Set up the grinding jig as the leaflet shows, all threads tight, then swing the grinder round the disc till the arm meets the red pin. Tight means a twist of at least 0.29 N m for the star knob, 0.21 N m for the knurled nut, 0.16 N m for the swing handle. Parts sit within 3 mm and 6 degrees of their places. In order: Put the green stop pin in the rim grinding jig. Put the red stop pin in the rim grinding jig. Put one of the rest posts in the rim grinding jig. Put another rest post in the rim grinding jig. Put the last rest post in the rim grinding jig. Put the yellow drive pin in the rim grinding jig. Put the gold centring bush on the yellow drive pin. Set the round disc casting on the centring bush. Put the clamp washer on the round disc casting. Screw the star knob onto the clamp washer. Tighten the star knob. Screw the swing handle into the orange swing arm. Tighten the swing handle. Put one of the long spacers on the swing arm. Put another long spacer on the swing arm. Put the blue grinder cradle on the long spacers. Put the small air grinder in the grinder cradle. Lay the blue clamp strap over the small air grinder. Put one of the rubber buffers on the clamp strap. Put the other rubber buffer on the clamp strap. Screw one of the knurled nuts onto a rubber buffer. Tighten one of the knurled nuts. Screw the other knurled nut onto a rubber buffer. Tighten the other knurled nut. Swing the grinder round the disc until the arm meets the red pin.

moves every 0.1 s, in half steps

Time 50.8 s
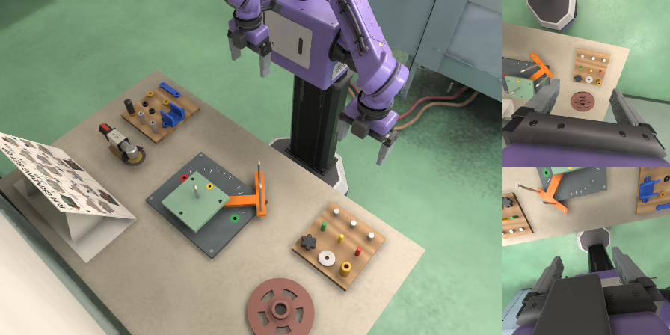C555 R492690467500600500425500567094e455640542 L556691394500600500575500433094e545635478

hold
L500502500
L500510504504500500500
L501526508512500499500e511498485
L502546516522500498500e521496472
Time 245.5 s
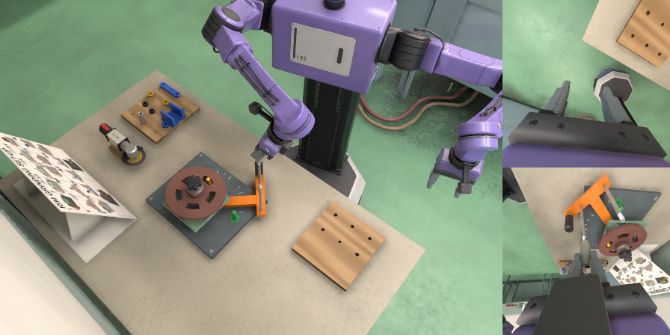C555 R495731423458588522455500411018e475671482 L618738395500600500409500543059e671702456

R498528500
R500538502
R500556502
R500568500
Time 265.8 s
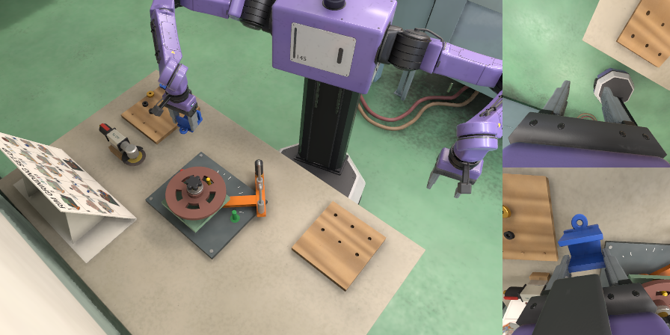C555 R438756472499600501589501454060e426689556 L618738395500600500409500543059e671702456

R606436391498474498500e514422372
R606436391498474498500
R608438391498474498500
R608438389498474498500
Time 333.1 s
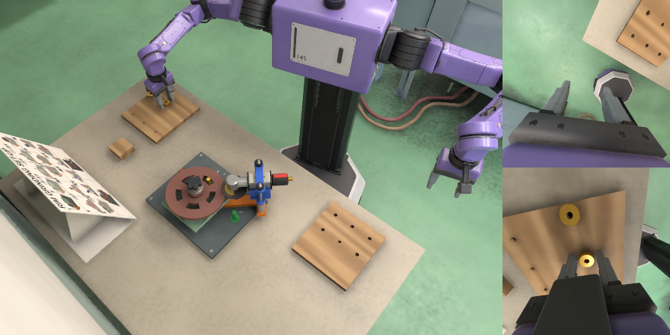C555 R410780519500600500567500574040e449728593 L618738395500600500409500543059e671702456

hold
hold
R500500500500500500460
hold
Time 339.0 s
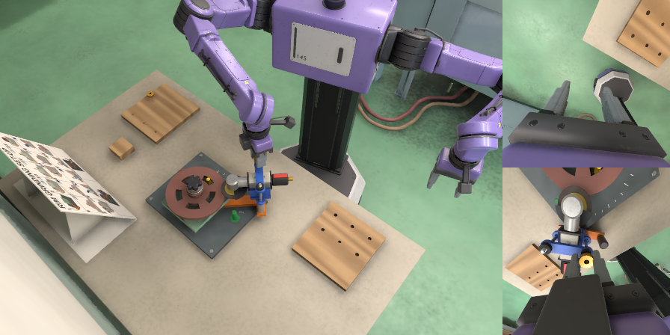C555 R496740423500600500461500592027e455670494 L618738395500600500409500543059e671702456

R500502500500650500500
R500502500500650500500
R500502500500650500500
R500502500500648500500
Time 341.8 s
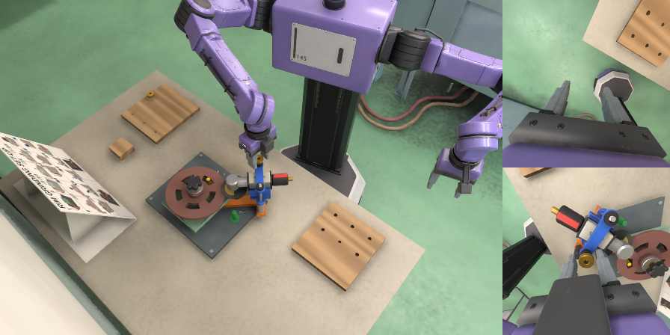C555 R496740423500600500434500425039e455669494 L618738395500600500409500543059e671702456

R500500500500350498500
R500500500500350500500
R500500500500350500500
R500500500500350500500
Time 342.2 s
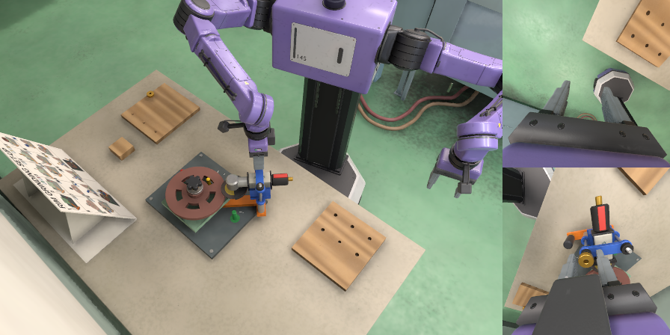C555 R496740423500600500516500401039e455670494 L618738395500600500409500543059e671702456

R500500500500350500500
R500500500498350500500
R500500500498350500500
R500500502500350500500
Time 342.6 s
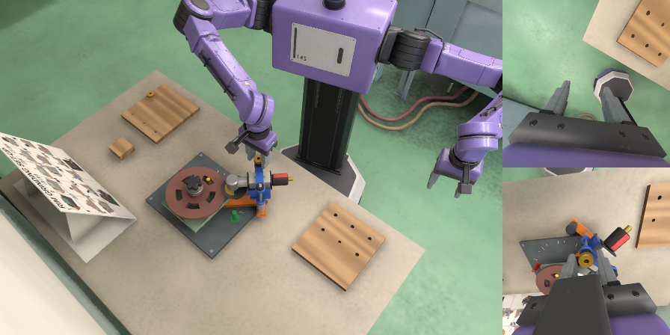C555 R496740423500600500586500449039e454670494 L618738395500600500409500543059e671702456

R500500502500350500500
R500500500500350500500
R500500500500350500500
R500500500500350500500
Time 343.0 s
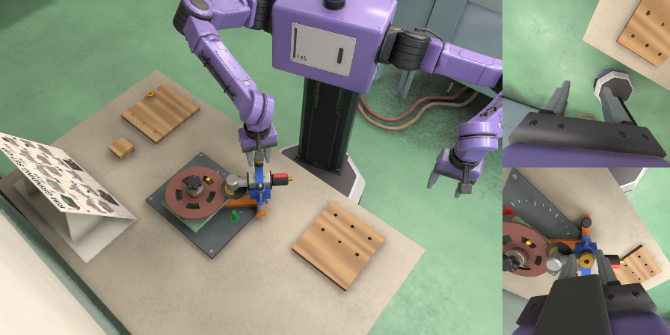C555 R496740423500600500594500534039e454671494 L618738395500600500409500543059e671702456

R500500500500350500500
R500498500500350500500
R500498500500350500500
R500498500500350500500
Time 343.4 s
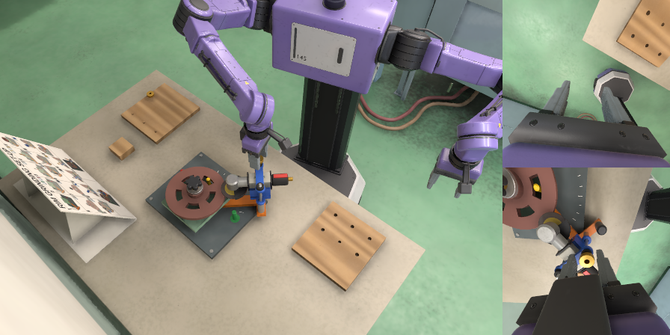C555 R496740423500600500534501594039e454671494 L618738395500600500409500543059e671702456

R500500502502350500500
R498500502502350500500
R498500500500350500500
R500500500500350500500
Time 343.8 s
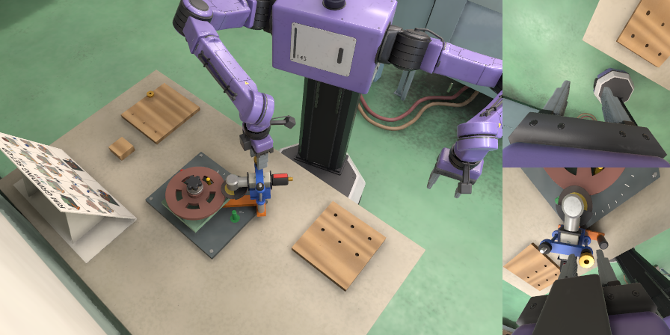C555 R496740423500600500450500586039e454671494 L618738395500600500409500543059e671702456

R500500500500350500500
R500500500500358500500
R500500500500400500500
R500500500500446500500
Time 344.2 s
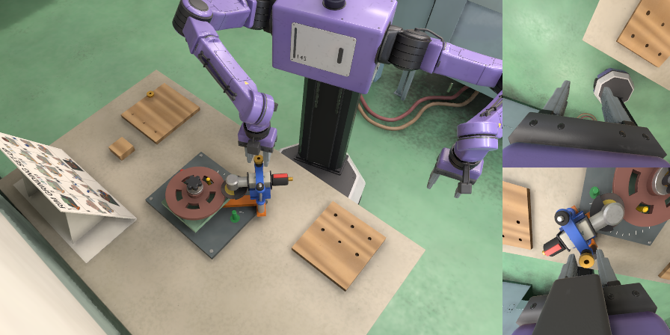C555 R496740423500600500403500523039e454671494 L618738395500600500409500543059e671702456

hold
hold
hold
R500500500500550500462e504492500
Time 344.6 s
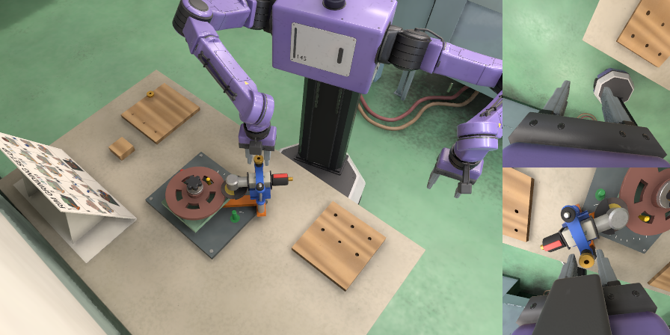C555 R496740423500600500401500515039e454671494 L618738395500600500409500543059e671702456

R500500500500600500500
R500500500500640500500
R500500500500650500500
R500500500500652500500
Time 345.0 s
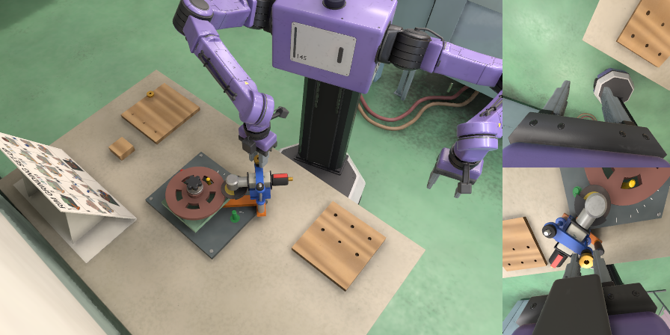C555 R496740423500600500431500572027e454670494 L618738395500600500409500543059e671702456

R500500500500652500500
R500500500500652500500
R500500500500652500500
R500500500500652500500
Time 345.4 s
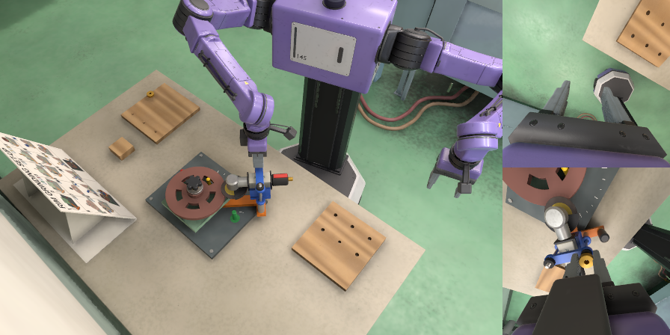C555 R496740423500600500502500600027e454670494 L618738395500600500409500543059e671702456

R500500500500652500500
R500500500500652500500
R500500500500652500500
R500500500500652500500e504494502
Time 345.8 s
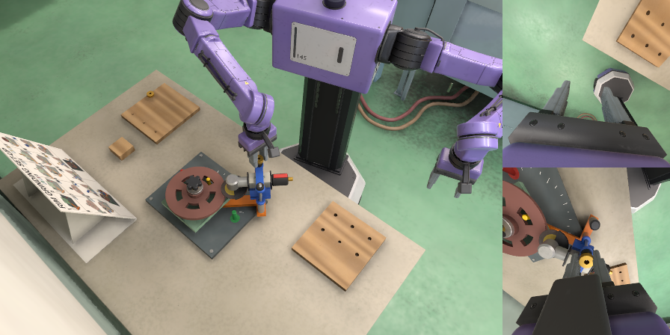C555 R496740423500600500579500562027e454671494 L618738395500600500409500543059e671702456

R500500498500652500500
R500500498500652500500
R500500498500652500500
R500500498500652500500
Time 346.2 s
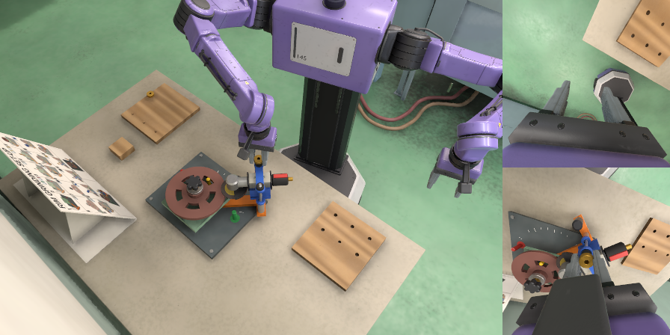C555 R496740423500600500594500467027e455670494 L618737395500600500409500543059e671702456

R500500498500652500500
R498500498500654500500
R498500498500654500500
R498500500500652500500
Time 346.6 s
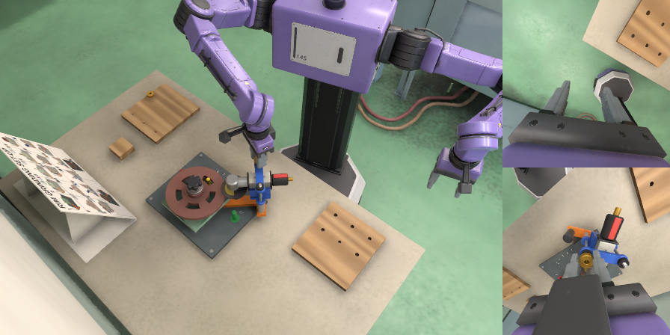C555 R496740423500600500544500410027e455670494 L618738395500600500409500543059e671702456

R498500500500652500500
R498500500500652500500
R498500500500652500500e504492502
R498500500500652500500
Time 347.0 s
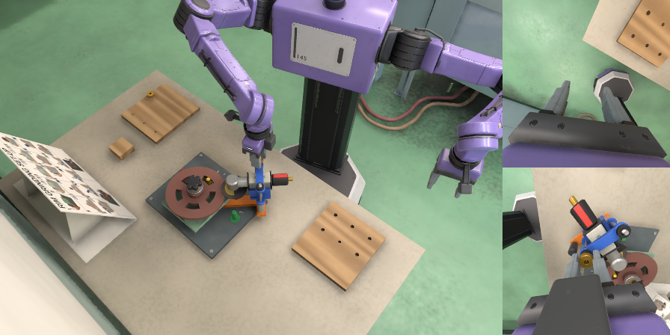C555 R496740423500600500448500414027e455669494 L618738395500600500409500543059e671702456

R498500500500644502500
R498500500500604500500
R498500500500556500500
hold
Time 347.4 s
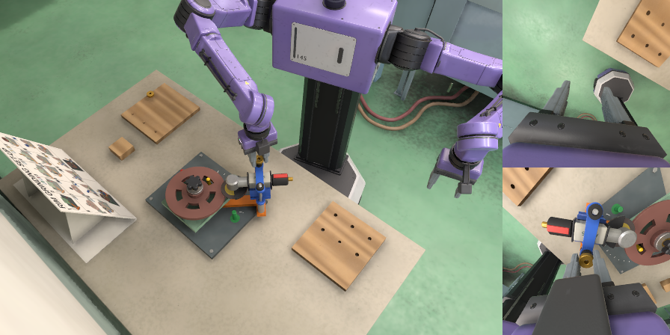C555 R496740423500600500406500465027e455669494 L618738395500600500409500543059e671702456

hold
hold
R498500500500454500511
R498500500500408500500
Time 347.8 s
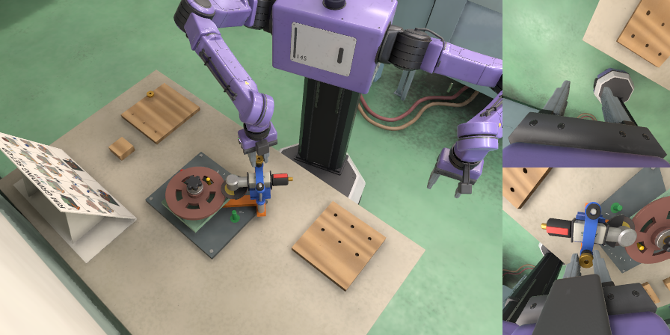C555 R496740423500600500407500462035e455669494 L618738395500600500409500543059e671702456

R500500500500370500500
R500500502500360500500
R502500502500356500500
R500498502500356500500
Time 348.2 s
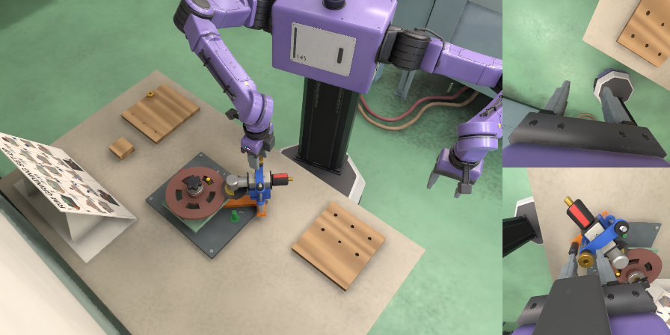C555 R496740423500600500461500408038e455669494 L618738395500600500409500543059e671702456

R500498500500356500500
R500498500500358500500
R500500500500358500500
R500500500498358500500
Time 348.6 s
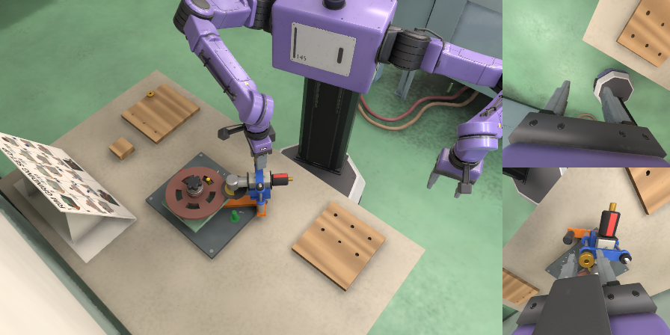C555 R496740423500600501542500409038e455670494 L618738395500600500409500543059e671702456

R500500500498358500500
R500500500500358500500
R500500500500358500500
R500500500500358500500
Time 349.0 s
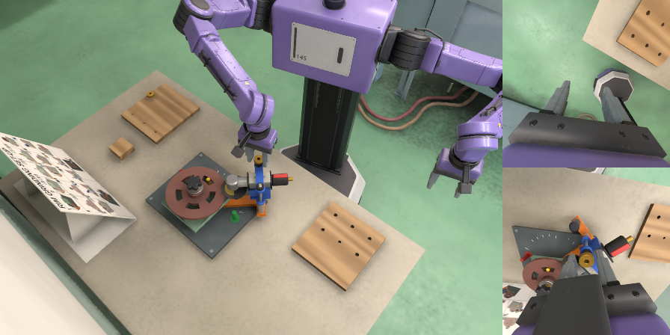C555 R496740423500600500595500470038e455670494 L618738395500600500409500543059e671702456

R500500500500358500500
R500500500500358500500
R500500500500358500500
R500500500500358500500
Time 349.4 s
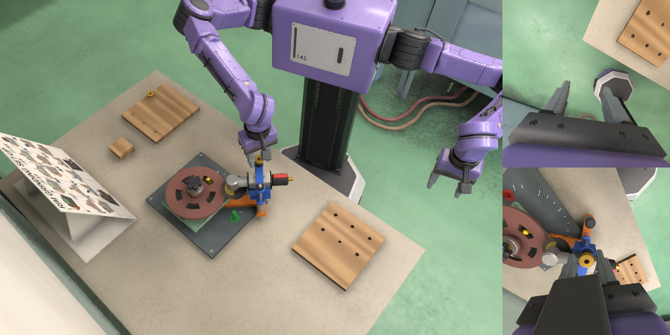C555 R496740423500600500587500550038e454671494 L618738395500600500409500543059e671702456

R500500500500358500500
R500500500500356500500
R500500500500356500500
R500500502500358500500
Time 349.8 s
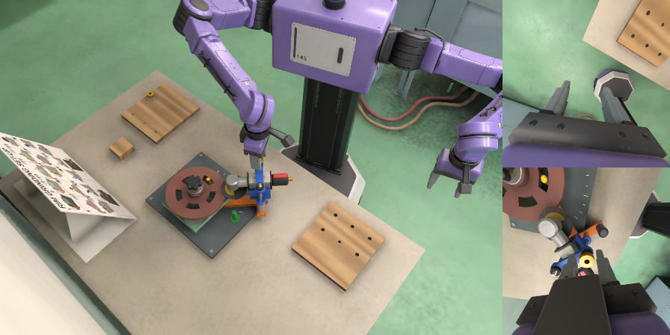C555 R496740423500600500531500595038e454671494 L618738395500600500409500543059e671702456

R500500502502358500500
R500500502502358500500
R500500500502358500500
R500500500500358500500
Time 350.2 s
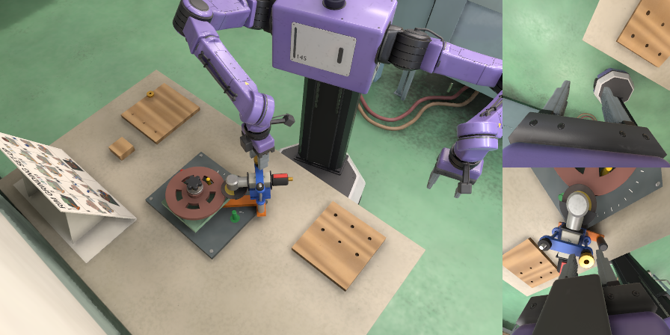C555 R496740423500600500442500581038e454671494 L618738395500600500409500543059e671702456

R498498500500358500500
R498498500500364500500
R498498500500404500500
R500500500500448500500
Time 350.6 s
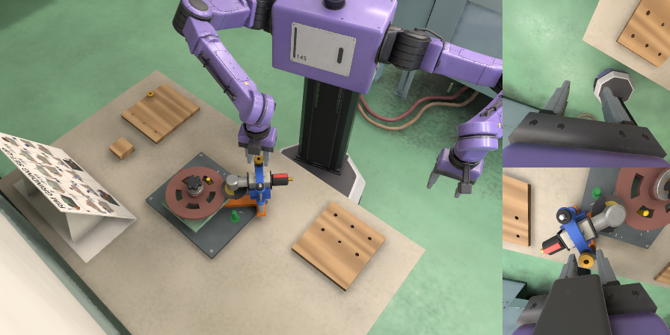C555 R496740423500600500401500517038e454671494 L618738395500600500409500543059e671702456

hold
hold
hold
R500500500500548500463
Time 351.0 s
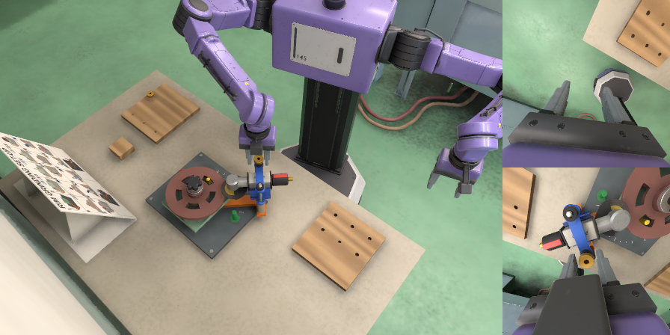C555 R496740423500600500400500510038e454671494 L618738395500600500409500543059e671702456

R500500500500594500500e504494500
R500500500500632500500
R500500500500640500500
R500500500500642500500
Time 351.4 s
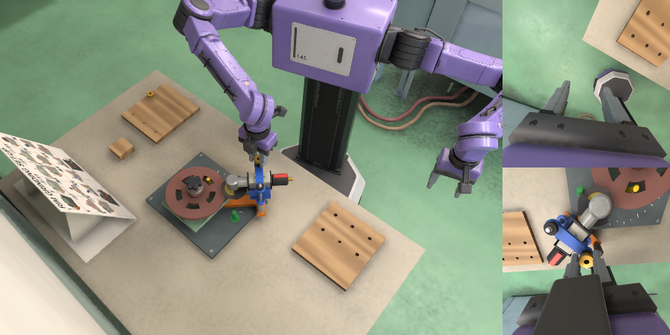C555 R496740423500600500425500566027e454670494 L618738395500600500409500543059e671702456

R500500500500642500500
R500500500500642500500
R500500500500642500500
R500500500500642500500
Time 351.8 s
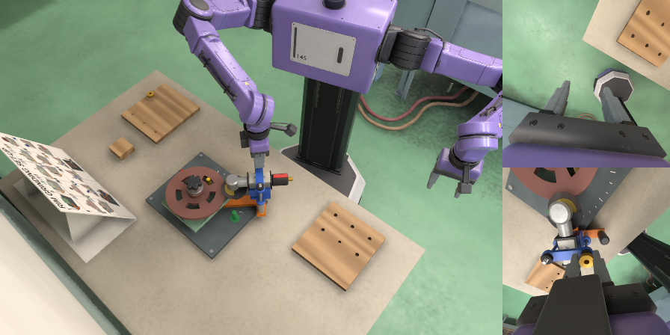C555 R496740423500600500498500600027e454671494 L618738395500600500409500543059e671702456

R500500500500642500500
R500500500500642500500
R500500500500642500500
R500500500500642500500
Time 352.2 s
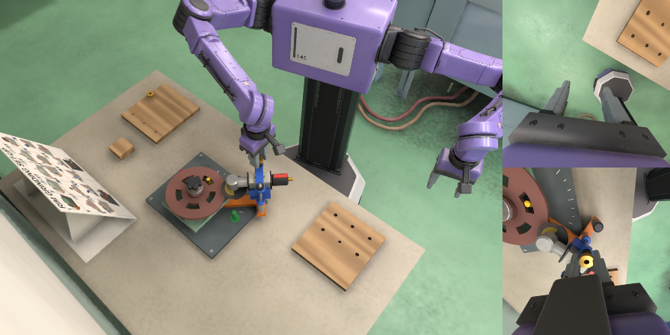C555 R496740423500600500572500569027e454671494 L618738395500600500409500543059e671702456

R500500500500642500500e504494502
R500500500500642500500
R500500500500642500500
R500500500500642500500
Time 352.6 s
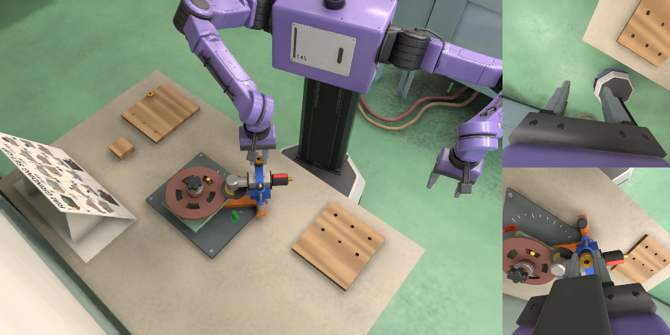C555 R496740423500600500600500493027e455670494 L618738395500600500409500543059e671702456

R500500500500644500500
R500500500500644500500
R500500500500642500500
R498500500500642500500
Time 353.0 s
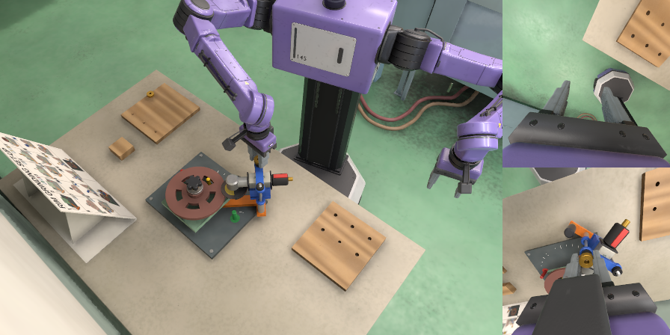C555 R496740423500600500562500421027e455670494 L618738395500600500409500543059e671702456

R498500500500642500500
R498500500500642500500
R498500500500642500500
R498500500500642500500
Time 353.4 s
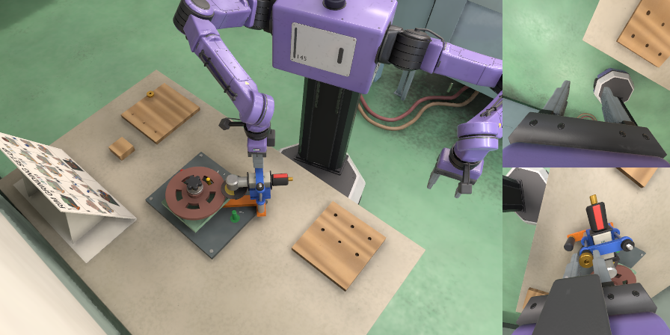C555 R496740423500600500484500401027e455670494 L618738395500600500409500543059e671702456

R498500500500642500500e506492499
R500500500500642500500
R500500500500636500500
R500500500500598500500
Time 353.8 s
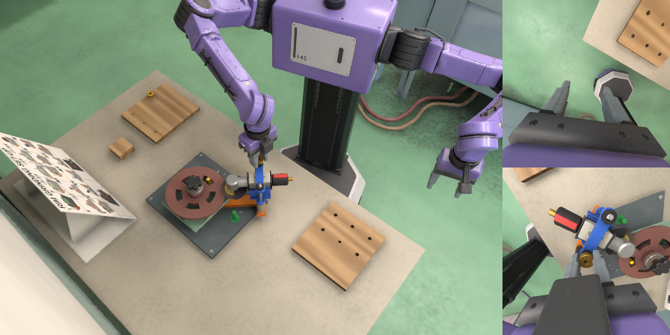C555 R496740423500600500417500445027e455669494 L618738395500600500409500543059e671702456

hold
hold
hold
hold
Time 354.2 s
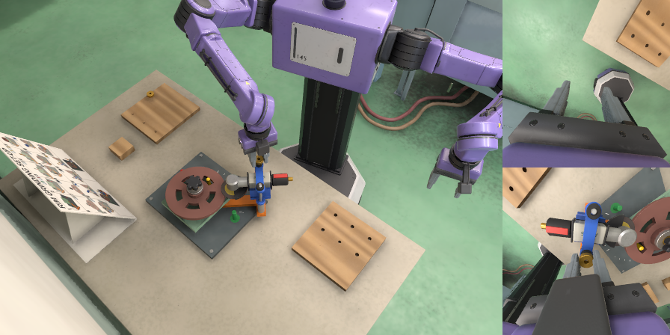C555 R496740423500600500406500465027e456669494 L618738395500600500410500543059e671702456

R498500500500452500512
R498500500500402500500
R500500500500362500500
R500500500500352500500
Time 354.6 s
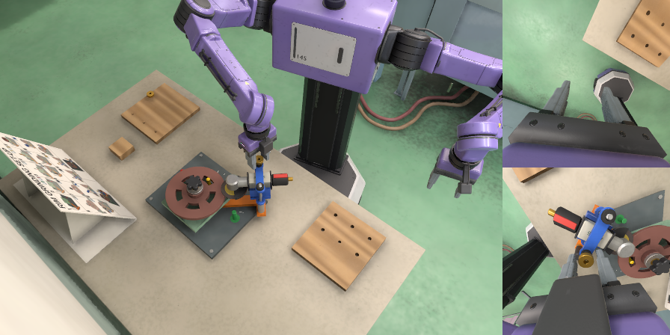C555 R496740423500600500429500429039e455669494 L618738395500600500409500543059e671702456

R500500500500350500500
R500498500500350500500
R500498500500350500500
R500500500500350500500
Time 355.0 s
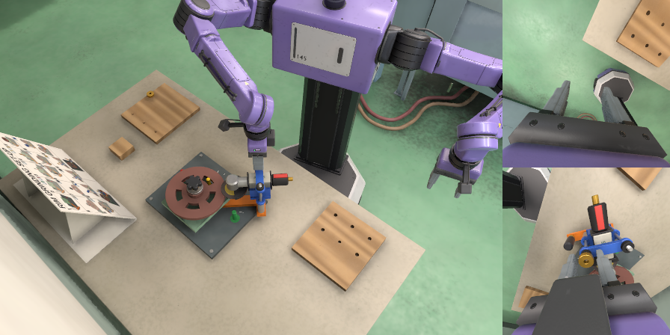C555 R496740423500600500498500400039e455670494 L618738395500600500409500543059e671702456

R500500500500350500500
R500500502500350500500
R500500502500350500500
R500500502500350500500
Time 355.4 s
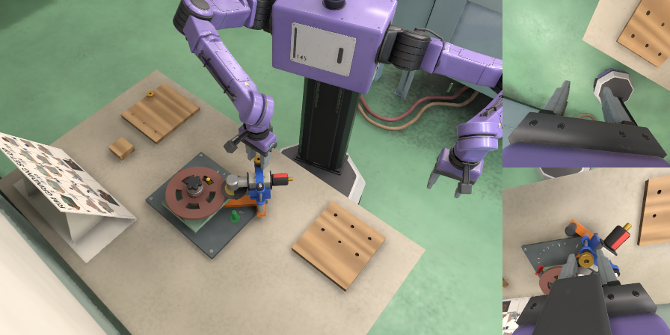C555 R496740423500600500582500443039e454670494 L618738395500600500409500543059e671702456

R500500500500350500500
R500500500500350500500
R500500500500350500500
R500500500500350500500
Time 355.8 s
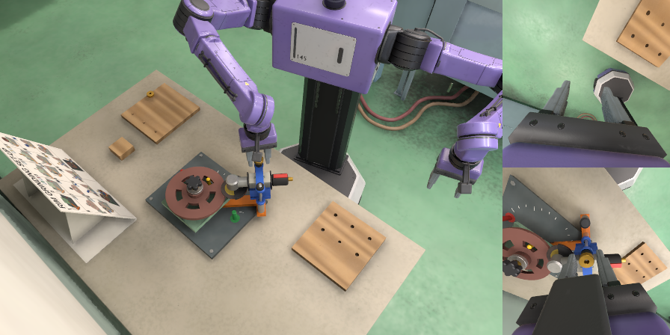C555 R496740423500600500599500517039e454671494 L618738395500600500409500543059e671702456

R500500500500350500500
R500500500500350498500
R500500500500350498500
R498500500500350500500
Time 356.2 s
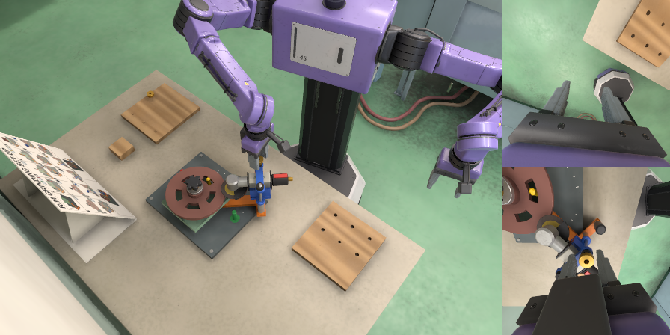C555 R496741423500600500540500591039e454671494 L618738395500600500409500543059e671702456

R498500500500350500500
R500498500500350500500
R500498500500350500500
R500498500500350500500
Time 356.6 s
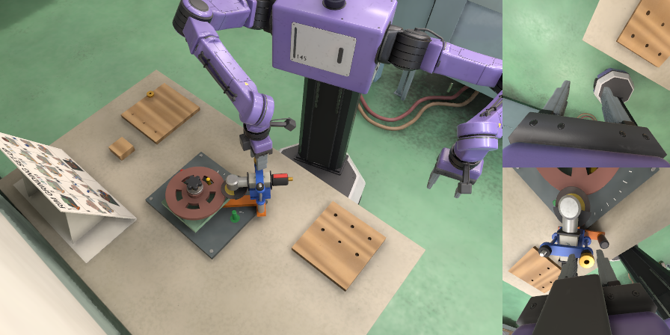C555 R496740423500600500455500590039e454671494 L618738395500600500409500543059e671702456

R500500500500350500500
R500500502500358500500
R500500500500398500500
hold
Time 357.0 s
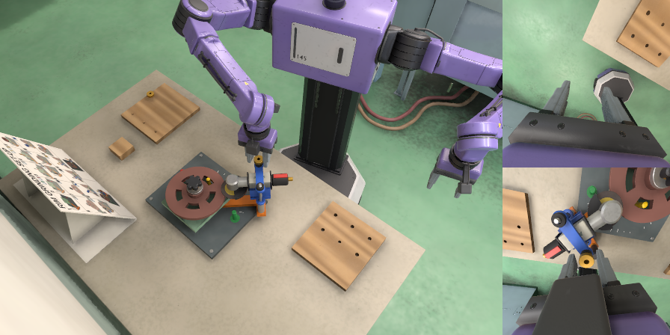C555 R496740423500600500404500529039e454671494 L618738395500600500409500543059e671702456

R500500500
hold
hold
R500500500500548500462
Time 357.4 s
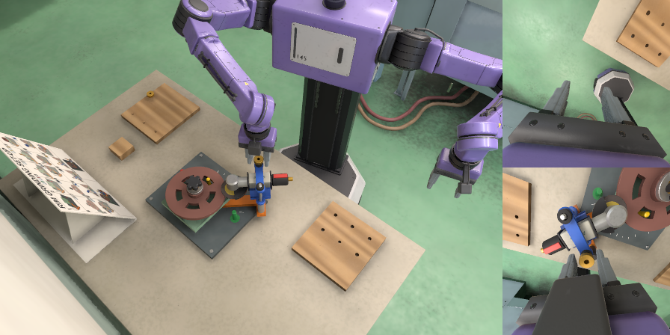C555 R496740423500600500402500522039e454671494 L618738395500600500409500543059e671702456

R500500500500596500500e504494500
R500500500500636500500
R500500500500646500500
R500500500500648500500
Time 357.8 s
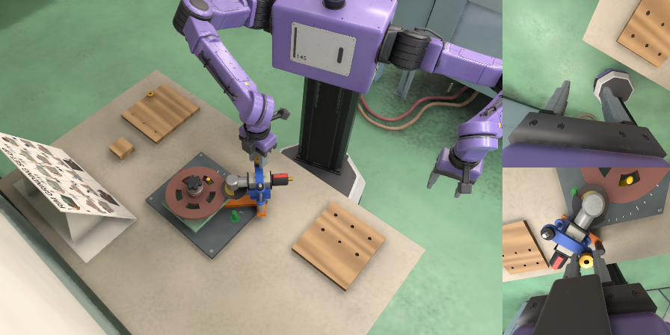C555 R496740423500600500435500576027e454671494 L618738395500600500409500543059e671702456

R500500500500650500500
R500500500500650500500
R500500500500650500500
R500500500500648500500
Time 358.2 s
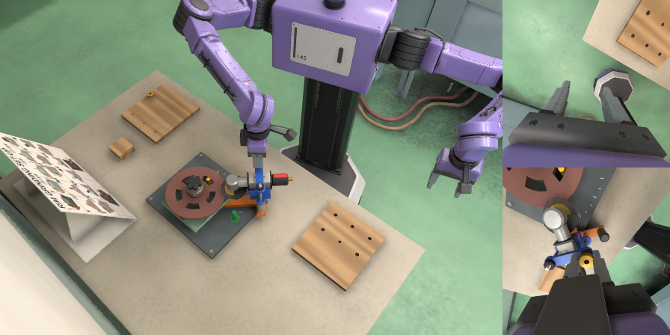C555 R496740423500600500516500599027e454671494 L618738395500600500409500543059e671702456

R500500500500648500500
R500500500500648500500
R500500500500648500500e504494502
R500500500500650500500
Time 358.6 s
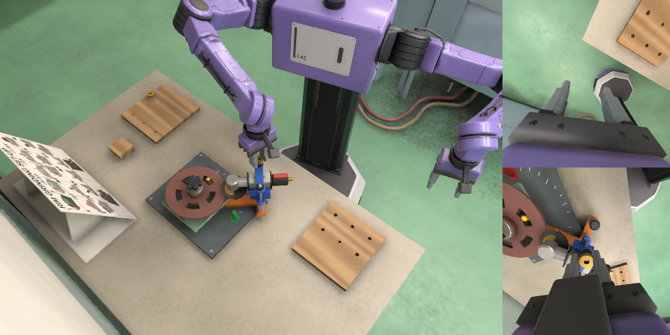C555 R496741423500600500586500552027e454671494 L618738395500600500409500543059e671702456

R500500500500650500500
R500500500500650500500
R500500500500648500500
R500500500500648500500
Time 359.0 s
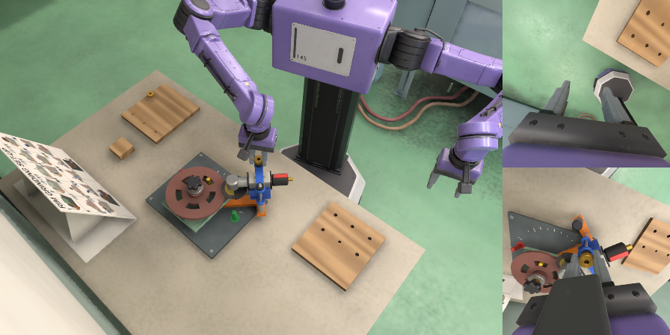C555 R496741423500600500595500467027e455670494 L618738395500600500409500543059e671702456

R500500500500648500500
R498500500500650500500
R498500500500650500500
R498500500500650500500
